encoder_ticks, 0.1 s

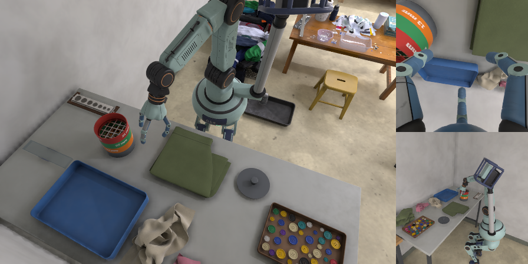R joints 29 -9 113 11 42 -88, 409 -202 178, 37 -17 -91, 57 82 8, 102, tips 0 -64 147, 48 28 147, -49 28 147. Torso joints 104. Base. Camera 901 114 968, -56 -14 -82, -23 97 0
2380,1950,3329,2169,2521,1047,102,0,-64,147,48,28,147,-49,28,147,104,0,0,2048

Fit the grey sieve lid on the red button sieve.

2305,1927,3370,2158,2502,1079,83,0,-56,147,38,22,147,-39,22,147,104,0,0,2048
